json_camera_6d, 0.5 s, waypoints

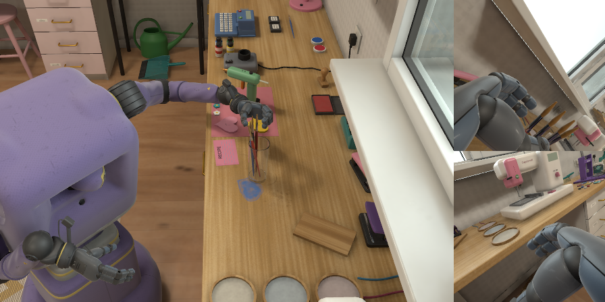R -274 282 1167, 73 6 69, 55 55 -63, 83, tips 17 -11 104, 26 92 107, 7 92 107. L 85 -85 1366, -8 66 -74, -99 1 11, 40, tips 17 -12 105, 26 -68 106, 7 -68 106. Camera 1069, 0 -73 -68
{"right": {"position": [-0.274, 0.282, 1.167], "rotation": [0.415, -0.831, -0.370, 0.549, 0.553, -0.627], "gripper": 0.083, "thumb": [0.017, -0.011, 0.104], "index": [0.026, 0.092, 0.107], "middle": [0.007, 0.092, 0.107]}, "left": {"position": [0.085, -0.085, 1.366], "rotation": [-0.079, -0.748, -0.658, -0.994, 0.009, 0.110], "gripper": 0.040, "thumb": [0.017, -0.012, 0.105], "index": [0.026, -0.068, 0.106], "middle": [0.007, -0.068, 0.106]}}

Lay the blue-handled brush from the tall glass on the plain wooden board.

{"right": {"position": [-0.274, 0.282, 1.167], "rotation": [0.415, -0.831, -0.370, 0.549, 0.553, -0.626], "gripper": 0.083, "thumb": [0.017, -0.011, 0.104], "index": [0.026, 0.092, 0.107], "middle": [0.007, 0.092, 0.107]}, "left": {"position": [0.072, -0.056, 1.339], "rotation": [-0.080, -0.746, -0.661, -0.995, 0.024, 0.093], "gripper": 0.040, "thumb": [0.017, -0.012, 0.105], "index": [0.026, -0.069, 0.106], "middle": [0.007, -0.069, 0.106]}}
